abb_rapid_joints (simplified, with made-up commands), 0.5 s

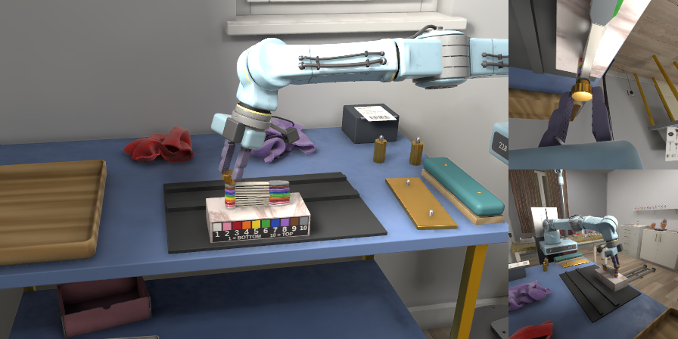R joints -20 84 -70 24 -79 -84 169, 835 145 130, 29 11 -95, -51 86 -6, 27. Torso joints 548. Camera 960 1059 547, -16 -90 -41, -99 17 1
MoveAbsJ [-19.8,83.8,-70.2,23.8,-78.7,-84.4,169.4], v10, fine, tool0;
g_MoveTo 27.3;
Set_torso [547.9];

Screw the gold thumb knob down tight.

MoveAbsJ [-20.2,83.5,-69.9,25.1,-78.4,-86.6,145.0], v20, fine, tool0;
g_MoveTo 38.3;
